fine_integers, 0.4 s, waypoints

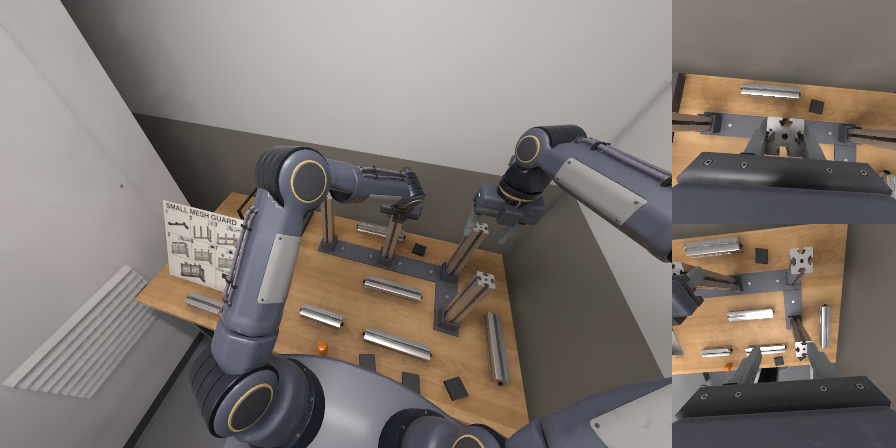R 491 -199 401, 0 0 -100, 0 -100 0, 65. L 624 -3 264, 47 0 -88, 0 -100 0, 40. Base. Camera 48 23 839, 63 20 -75, 31 -95 0
49103,-19942,40122,-31396,-6,-18,6492,62375,-335,26369,-30448,-52,-7668,3991,0,0,0

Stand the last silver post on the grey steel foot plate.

49118,-19939,40119,-31398,-7,-21,6492,62364,-317,26089,-30452,-52,-7648,6490,-3,1,0
